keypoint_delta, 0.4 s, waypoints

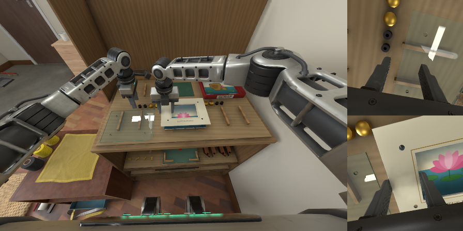R -36 412 367, 0 100 0, 100 0 6, 47. L -188 397 409, 0 100 0, 6 0 -100, 48. Base. Camera 1275, 0 78 63, 100 0 0

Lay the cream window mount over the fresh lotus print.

R501515500505500501496500500 L500500500 B500500500
